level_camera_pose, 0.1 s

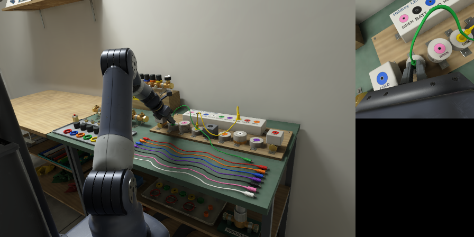R -67 445 1093, 45 80 40, 67 0 -74, 11. Base. Camera 1362, -3 37 93, 100 8 0
R483611523545580540567500426011 B500500500

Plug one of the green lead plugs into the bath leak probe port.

R483611523544580541567501426024
